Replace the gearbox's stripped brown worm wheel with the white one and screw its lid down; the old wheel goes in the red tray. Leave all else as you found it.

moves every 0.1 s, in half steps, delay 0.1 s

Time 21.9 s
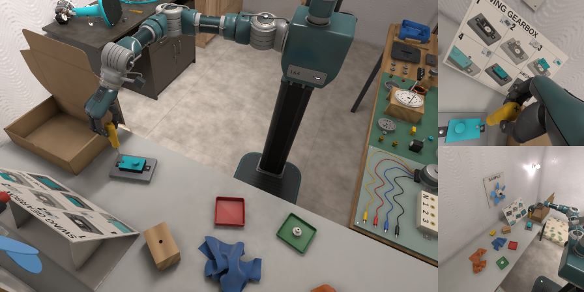C549 R420662401501600497441498419019t515527624i524563625m505560625r490543555l478541550e461620501

hold
R505498504500536500500
R508498504500572500500
R509498503500592500500
R507498503500604500500
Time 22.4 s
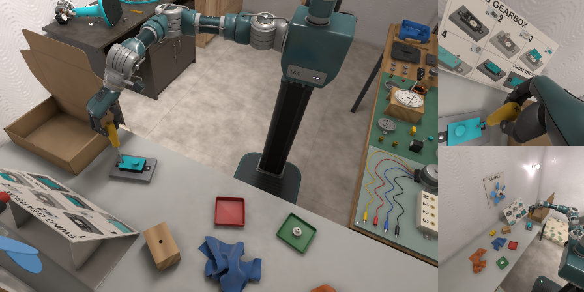C549 R421663402501600497423499436019t515527624i523563626m505560625r490543555l478541550e461620500

R504498502501612502500e493506418
R504496502501614502500
R506494501503614501500
R508498502502614499500
R508502502503588501500
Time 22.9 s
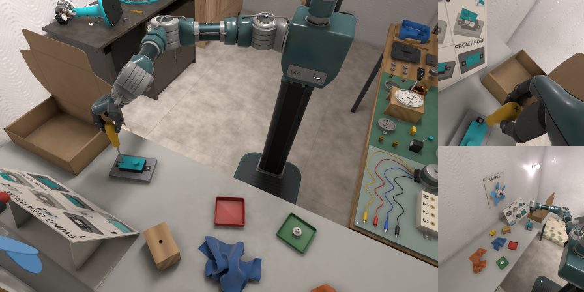C549 R421663402499600498404499529019t515527624i523563626m505560625r490543555l478541550e460622479

R507510503503544501500
R504512502500488500500
R499506503500434500500
R499502503500400500500
R500504500500388500500
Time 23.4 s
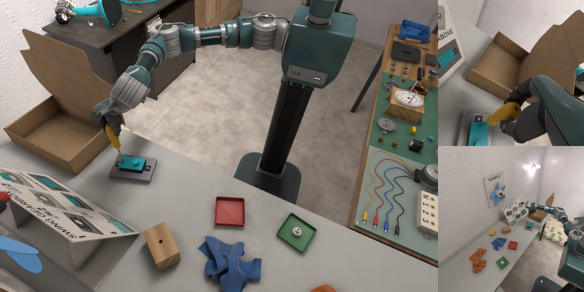C549 R422664402498600498411499546019t515527624i523563626m505560625r490543555l478541550e460623474

R501504497500386500500
R501504497500386500500
R501504497498390501500
R501504497498396501500
R502500499498410501500
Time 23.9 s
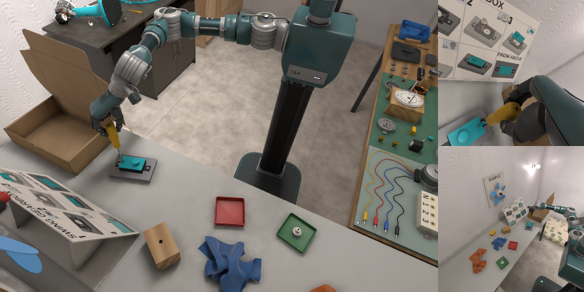C549 R421664401500600498413499450019t515527624i523563626m505560625r490543555l478541550e460621497

R502492499498446501500
R503486501498488501500
R504486502498538501500
R506490505500574500500
R505496504500596500500
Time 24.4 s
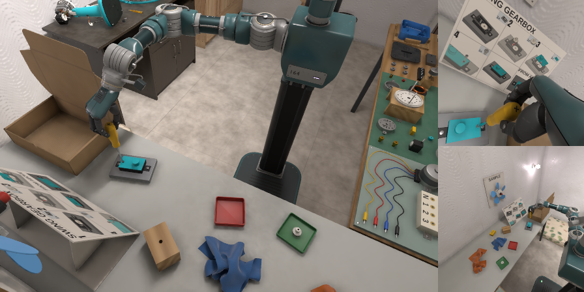C549 R420663401501600498432499427019t515527624i523563626m505560625r490543555l478541550e461620500

R504498502500608500500e491504434
R506498501500612500500
R507494503501614502500
R507496503501614502500
R507498503503612501500
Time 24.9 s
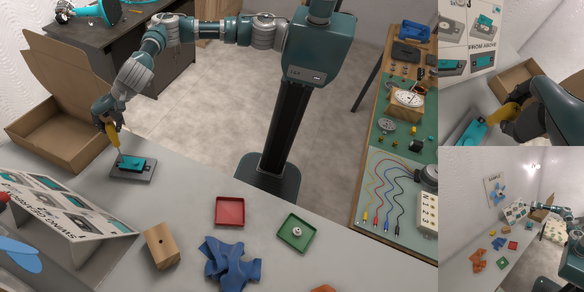C549 R421663402499600497401500513019t515527624i523563626m505560625r490543555l478541550e459622483

R508498502503580501500
R507498500503536501500
R505496504500510500500
hold
hold
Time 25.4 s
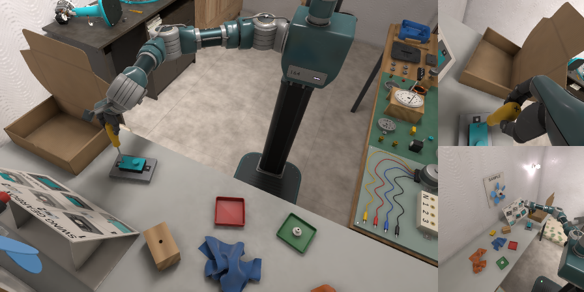C549 R422663402498600499423499564019t515527624i523563626m505560625r490543555l478541550e461623468

hold
hold
R501500502
R500502500
R501508502
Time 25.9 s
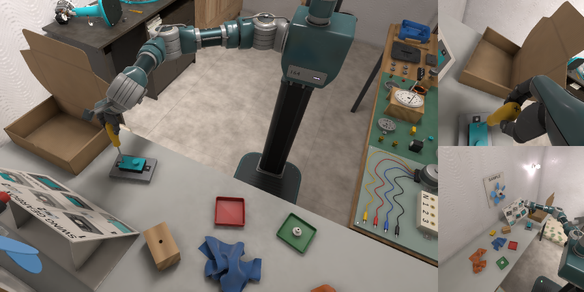C549 R422663402498600499424499564019t515527624i523563626m505560625r490543555l478541550e461623468

R503512501501492502500
R501508502500454500500
R500504500500414500500
R498504504500392500500
R498504501500386500500i498484494m501495498
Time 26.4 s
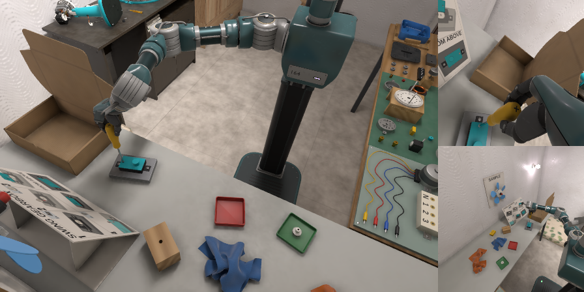C549 R421664402498600499407499538019t515527624i523563626m505560625r490543555l478541550e460623476

R501504497500386500500
R502504496500388500500
R503504498500394500500
R502504499498400501500
R502496499497428499500
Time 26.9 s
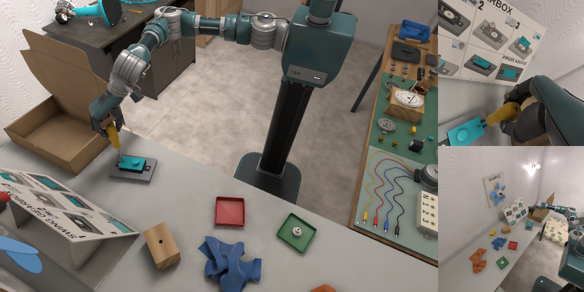C549 R421664401500600499418500442019t515527624i524563625m506560625r490543555l478541550e460621498

R500488500497466499500
R503486501498514501500
R505486504498560501500
R506492505498588501500
R503496505500602500500e491502448
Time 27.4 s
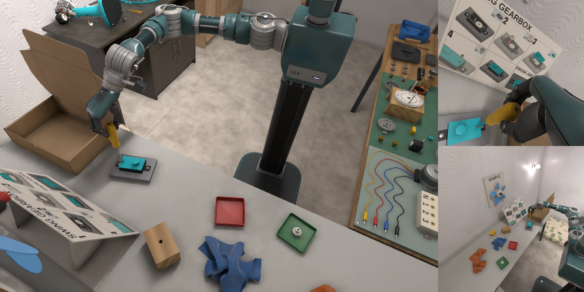C549 R421663401501600498426499432019t515527624i524563625m506560625r490543555l478541550e461620500

R502498503500610500500
R504496502501614502500
R507498503503614501500
R507498503502614499500
R508500504503600501500
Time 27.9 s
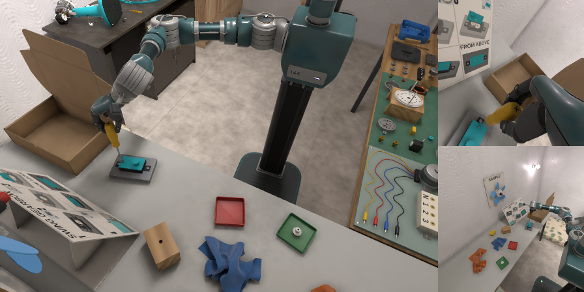C549 R421663402499600498403499523019t515527624i524563625m506560625r490543555l478541550e459622480

R507508503503558501500
R504512502501506502500
R501510502500448500500
R499508503502408499500
R498508501502390499500
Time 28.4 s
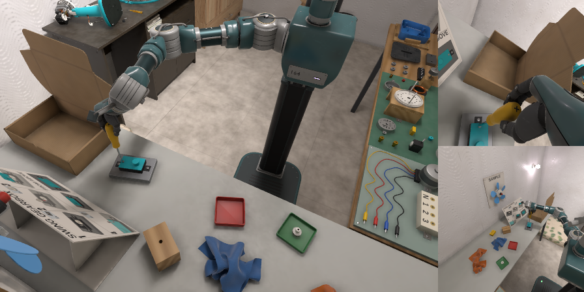C549 R421664402498600498414499551019t515527624i524563625m506560625r490543555l478541550e460623472

R499508498500386500500t504520494
R502508496500384500500
R503500498500388500500
R504500499500394500500
R502500499498404501500
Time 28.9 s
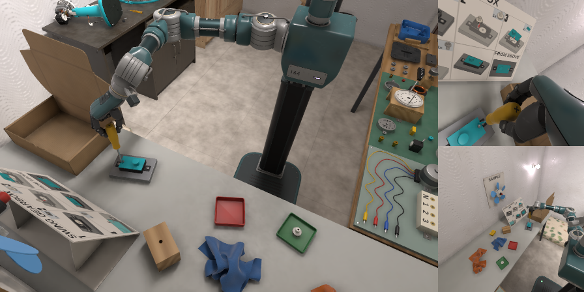C549 R421665401500600498411500455019t516527624i524563625m506560625r490543555l478541550e460621495

R502492499497434502500
R503484501
R503482501
R504490502499498498500
hold
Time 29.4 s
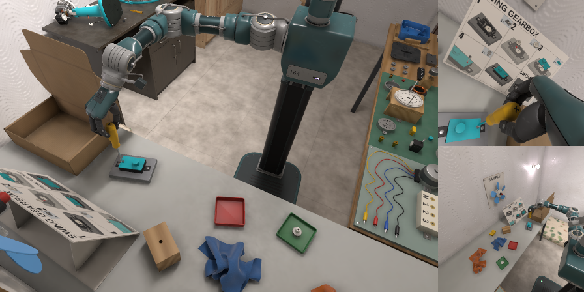C549 R421663401500600498441498419019t516527624i524563625m506560625r490543555l478541550e461620501

R501498502500500500500
hold
R504498502500502500500
R505498504500530500500
R504498509500564500500
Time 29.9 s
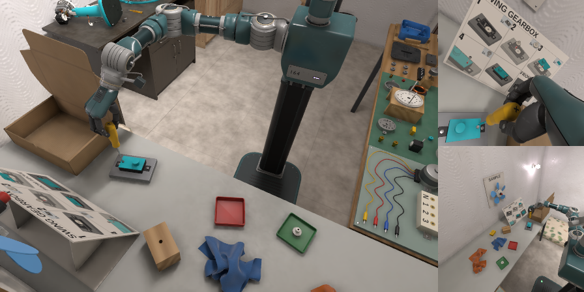C549 R420662401501600497441499419019t516527624i524563625m506560625r490543555l478541550e461620501

R507498510501588502500
R507498507501602502500e492506445
R508498502501610502500e492506421
R508496502500612500500
R508498502500614500500
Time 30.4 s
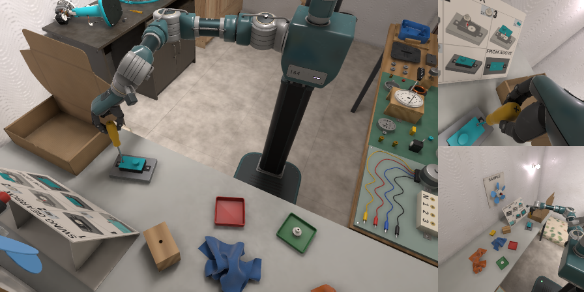C549 R421663403499600498401499484019t516527624i524563625m506560625r490543555l478541550e460621491

R510498500503614501500
R512502499503596501500e512502400
R509508499503554501500e509494446
R502512503502500499500e500492500
R499508506502444499500
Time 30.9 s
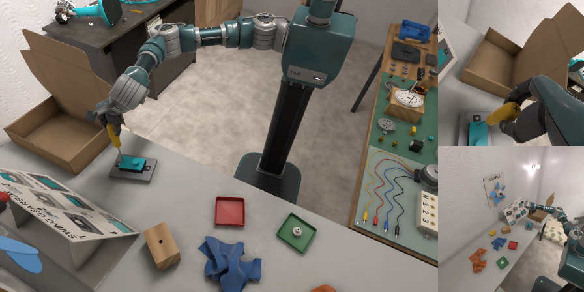C549 R423664402497600499423498564019t516527624i524563625m506560625r490543555l478541550e461622468

R496508505502404499500
R495508503502388499500
R496508501500384500500
R499508498500384500500
R499508498500388500500
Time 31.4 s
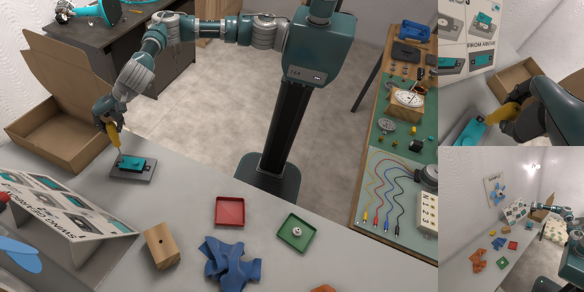C549 R421664403499600498400499492019t516527624i524563625m506560625r490543555l478541550e459620489

R499508498500398500500
R499508498498408501500
R501500497498436501500
R500492500498474501500
R504490502500522500500
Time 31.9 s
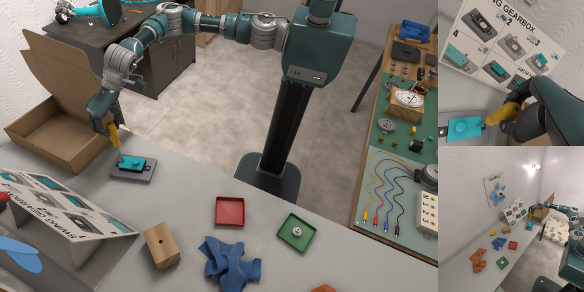C549 R420663402501600498438499421019t516527624i524563625m506560625r490543555l478541550e461620501

R508490504501562502500
R511494505499588503500
R508496504499602503500
R507498503500610500500
R510498500500612500500e493498405
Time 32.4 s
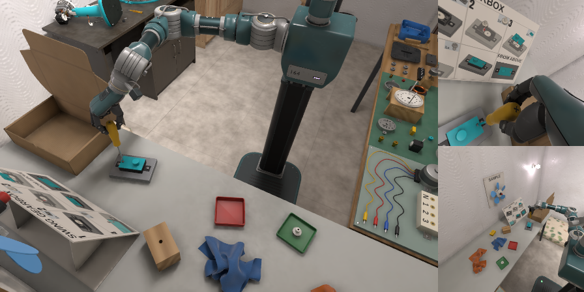C549 R421662403500600498406499465019t516527624i524563625m506560625r490543555l478541550e460620495

R510498500501612502500
R509494499503612501500
R510498500503596501500
R507498500503554501500
hold
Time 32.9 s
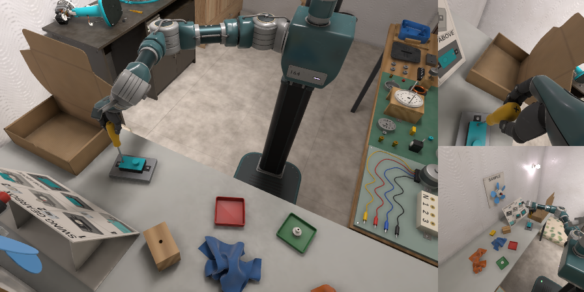C549 R422662402498600499419499558019t516527624i524563625m506560625r490543555l478541550e460621470

hold
hold
R504508499500500500500
R503514501500494500500
R499512503500456500500
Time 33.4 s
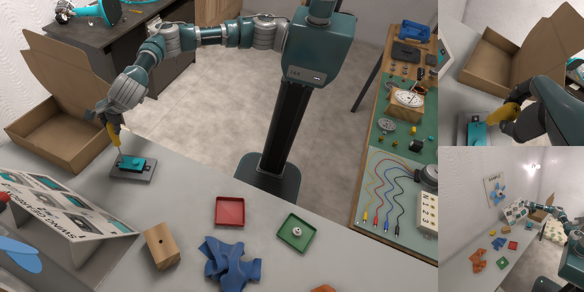C549 R423663403498600500423498564019t516527624i524563625m506560625r490543555l478541550e461621468

R496504505500414500500t502520494m500496498
R496504505500392500500
R497504502500386500500
R499504498500384500500
R499504498500386500500
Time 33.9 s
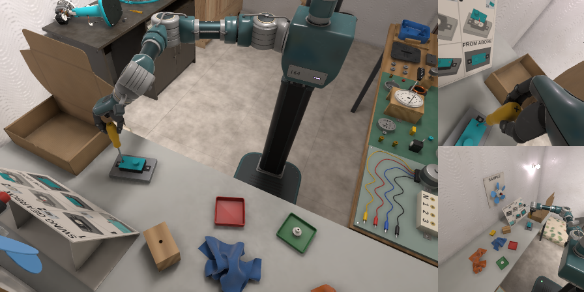C549 R421664403499600498400499498019t515527624i524563625m506560625r490543555l478541550e459621487

R499504498500396500500
R499504498497404499500
R499498498497428499500
R500488500498464501500
R504484502498508501500
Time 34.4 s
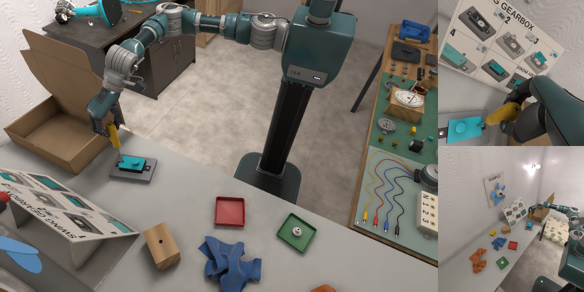C549 R420664402501600498437499422019t515527624i524563625m506560625r490543555l478541550e461620501

R508486504498552501500
R509494506500582500500
R508498504500598500500
R507498503500608500500e490502429
R508498502500612500500
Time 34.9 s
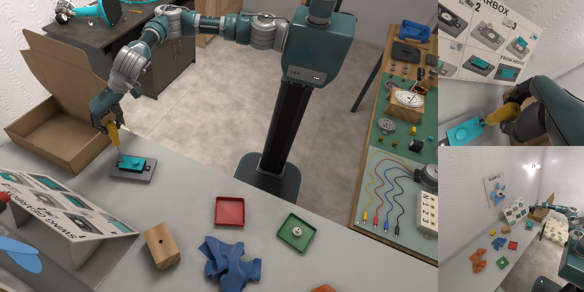C549 R421662403500600497409499459019t515527624i524563625m506560625r490543555l478541550e460620496

R508496502501614502500
R510498500503614501500
R509498499502606499500
R509506499502568499500
R507514503503520501500
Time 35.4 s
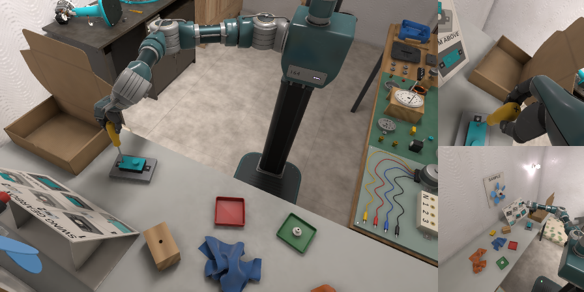C549 R422662402498600498417499555019t515527624i524563625m506560625r490543555l478541550e460622471

R502510506501460502500
R496508505500412500500
R495508503502390499500
R496508501503386501500
R498508497501384502500
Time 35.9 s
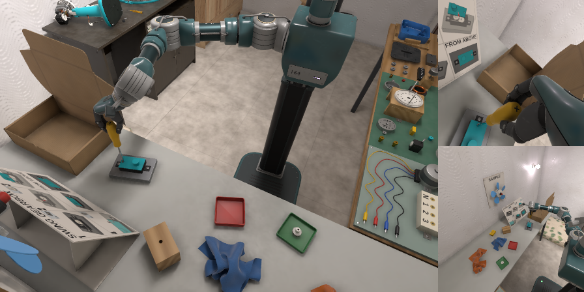C549 R422664403498600498402499519019t515527624i524563625m506560625r490543555l478541550e459621482

R499508498500386500500
R499508498500394500500
R499508498500404500500
R499502498498428501500
R500494500498462501500
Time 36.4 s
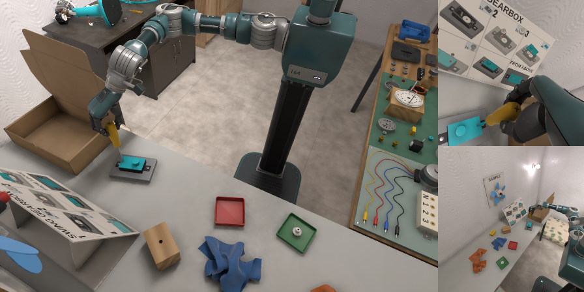C549 R421663402501600498428499430019t515527624i524563625m506560625r490543555l478541550e461620500

R503490501
hold
Rt504520494m499496499
R504496502
hold
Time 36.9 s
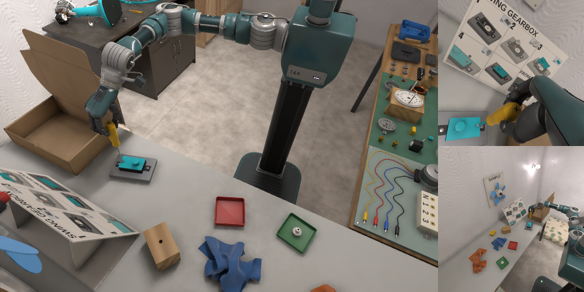C549 R420662402501600498441499419019t515527624i524563625m506560625r490543555l478541550e461620502

R504498502500520500500
R507498503500554500500
R508496502500580500500
R508496502500598500500e491500448
R506498501501608502500
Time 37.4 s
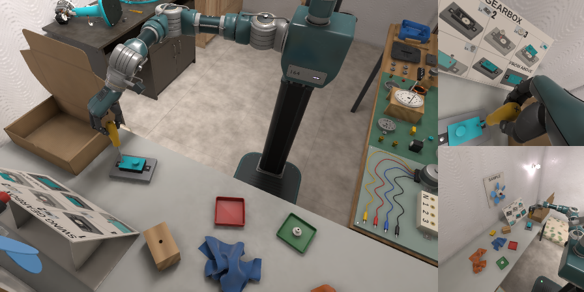C549 R421662402501600497418499443019t515527624i524563625m505560625r490543555l478541550e460620499

R506498501501612502500
R507498503503614501500e499506399
R508496502503614501500
R508496502503606501500
R508508502503568501500
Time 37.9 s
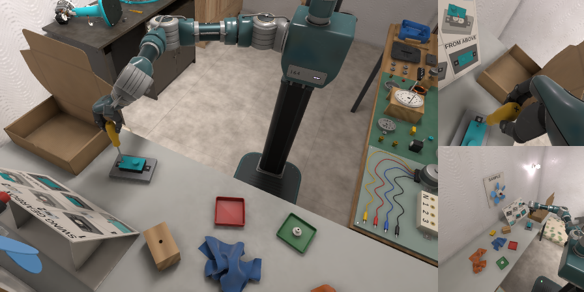C549 R422662402498600498408499539019t516527624i524563625m505560625r490543555l478541550e460621476

R506516501500518500500
R501512504500458500500
R498508504502414499500
R497508502502392499500
R497508499500386500500
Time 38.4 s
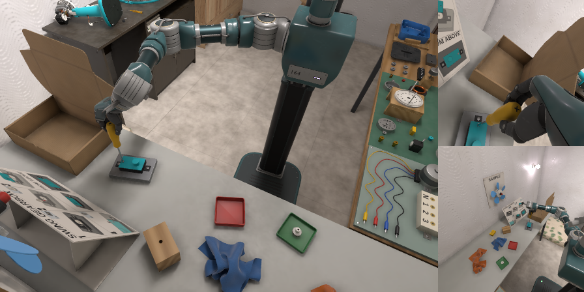C549 R422663402498600498408499538019t516527624i524563625m505560625r490543555l478541550e460621476

R499508498500384500500
R502508499500386500500
R502508499500394500500
R500508500498402501500
R500502500498426501500
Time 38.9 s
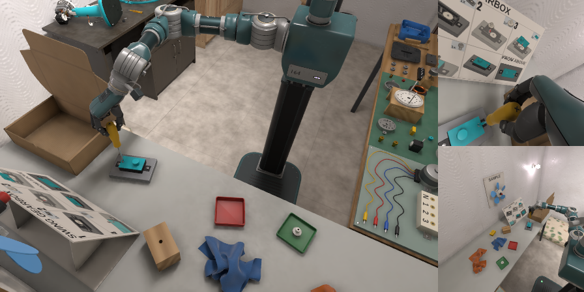C549 R421663402501600498418499443019t516527624i524563625m505560625r490543555l478541550e460620498

R500494500498462501500
R503490501500508500500
R505490504500552500500
R508492504499582503500
R508494504499598503500e491502451
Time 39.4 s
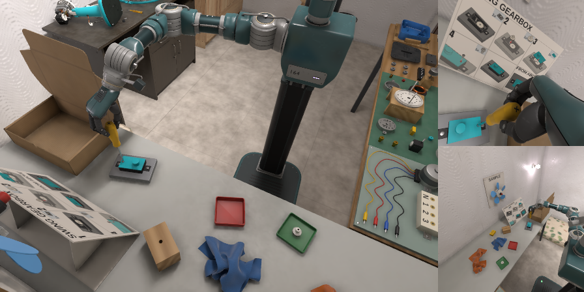C549 R421663402501600498428500431019t516527624i524563625m505560625r490543555l478541550e461620500

R507496503500608500500e491500426
R506496501500612500500
R507498500503612501500
R508498502503612501500
R510498500503606501500t502520494m501497499
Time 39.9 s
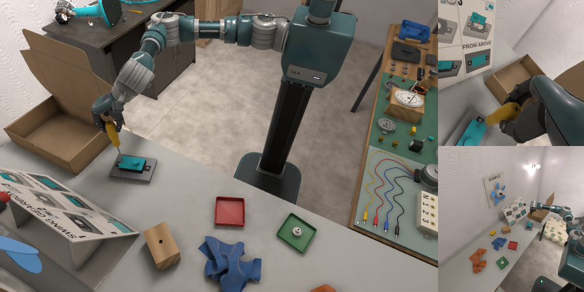C549 R421662402499600498402499519019t516527624i524563625m505560625r490543555l478541550e459621482

R508506502503568501500
R506514501502518499500
R501512504500460500500
R498508504500414500500
R497508502502390499500
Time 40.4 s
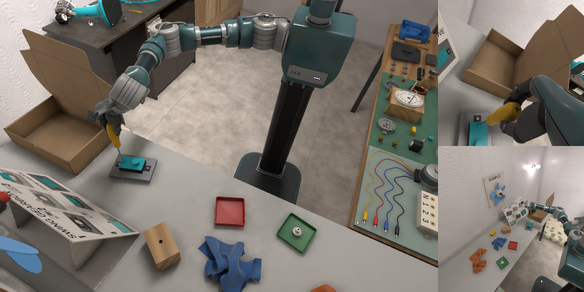C549 R422663402497600499416499555019t515527624i524563625m506560625r490543555l478541550e460622471

R497508499502386499500
R499508498500386500500
R501508497500386500500
R502508499500394500500
R502508499500402500500
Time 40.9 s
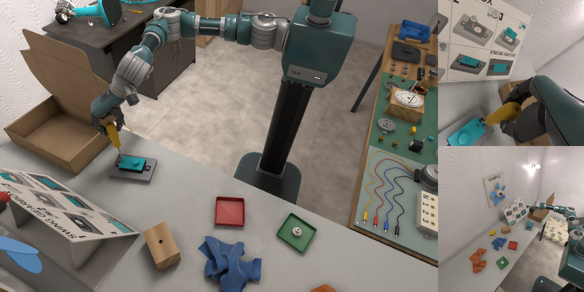C549 R421663402500600498409499459019t515527624i524563625m506560625r490543555l478541550e460620496

R500502500498426501500
R500494500498462501500
R503490501498508501500
R504490502500552500500t504519494m500496498
R508492504500580500500
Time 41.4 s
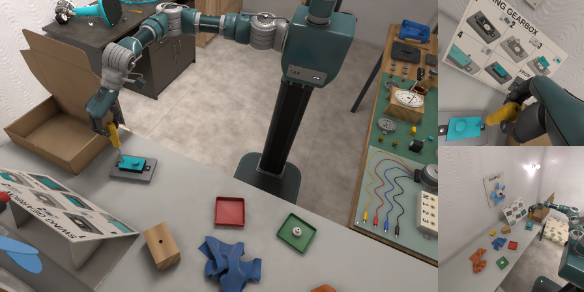C549 R420663402501600498437499423019t515527624i524563625m506561625r490543555l478541550e461620501

R508496504500598500500e491502451
R507498503500608500500e490498429
R506496501501612502500
R506496501501614502500
R508496502501614502500
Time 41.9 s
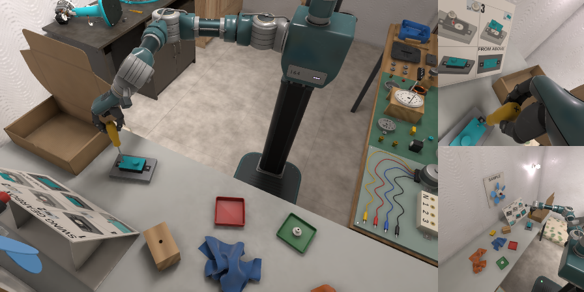C549 R421662402499600497400499499019t516527624i524563625m506560625r490543555l478541550e459620487

R510498500503606501500
R508508502502566499500
R506516501502518499500
R499512506502460499500
R498508504502414499500
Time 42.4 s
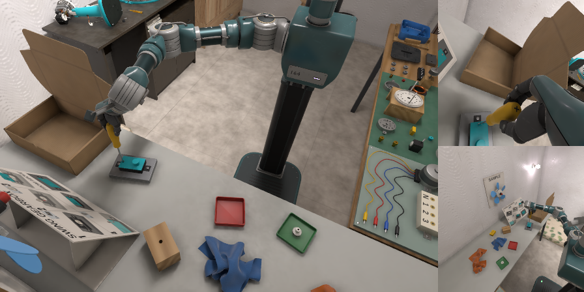C549 R422663402497600499422499563019t516527624i524563625m506560625r490543555l478541550e461622469

R497508502502390499500
R498508501503386501500
R499508498500386500500
R501508497500386500500
R502508499500394500500
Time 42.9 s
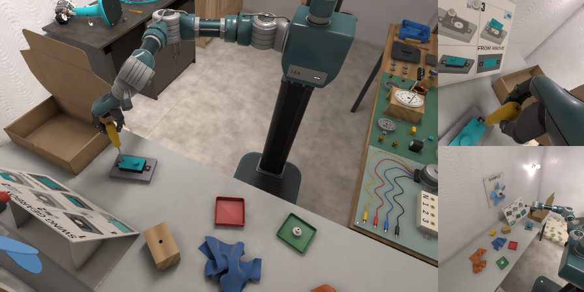C549 R421663402499600498402499478019t516527624i524563625m506560625r490543555l478541550e460620492

R502508499500402500500
R500502500498426501500
R500492500498462501500
R503488501500508500500
R506490501500552500500
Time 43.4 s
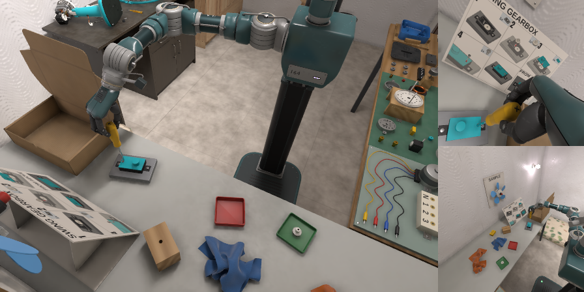C549 R420663402501600498440499420019t516527624i524563625m506560625r490543555l478541550e461620501

R508494504498582501500
R506496505498598501500
R507498503500608500500e491502426
R507498500501612502500
R507496500503612501500
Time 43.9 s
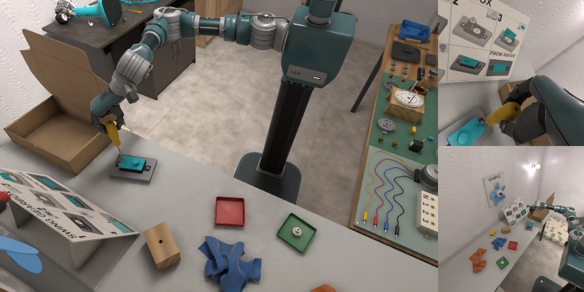C549 R421662402500600497402499479019t516527624i524563625m506560625r490543555l478541550e460620492

R508498502503612501500
R508498502503606501500
R508498502503568501500
R506496501502526499500
R503496505
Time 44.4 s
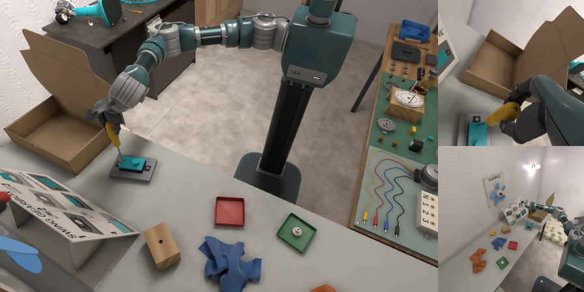C549 R422662402497600500422498563019t516527624i524563625m506560625r490543555l478541550e461622468

R504498502500500500500
hold
hold
R501500502
R498502504
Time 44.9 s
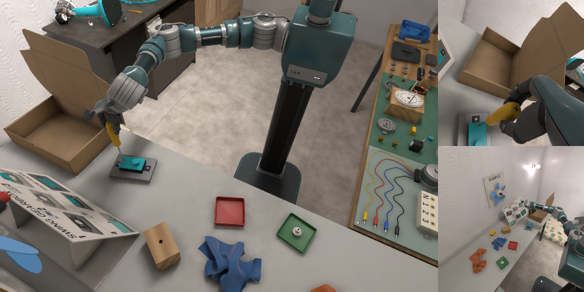C549 R422662402498600500424498564019t516527624i524563625m506560625r490543555l478541550e461622467

R501508504
R502514503500492500500
R500510500500454500500
R497504499500414500500
R497504502500392500500
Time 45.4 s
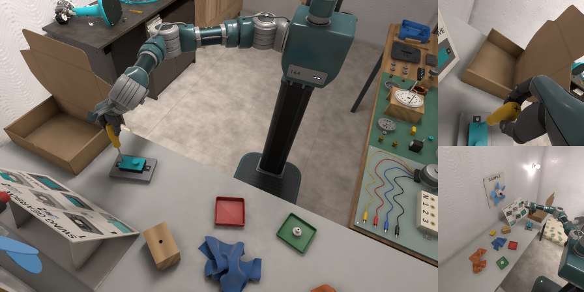C549 R422664402498600499416499554019t516527624i524563625m506560625r490543555l478541550e460622471

R498504501500388500500
R499504498500386500500
R499504496500386500500
R501504497498394501500
R501504497497404499500
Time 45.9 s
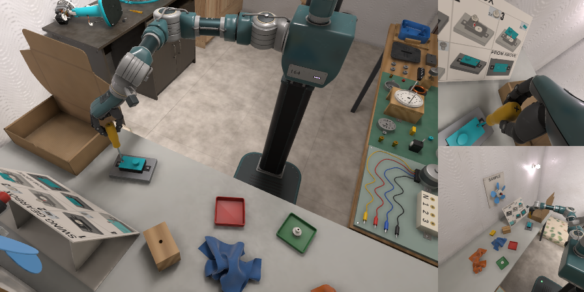C549 R421664402500600499409499458019t516527624i524563625m506560625r490543555l478541550e460620495

R502498499497428499500
R500488500498464501500
R504484502498510501500
R505486504500554500500
R506494505500582500500
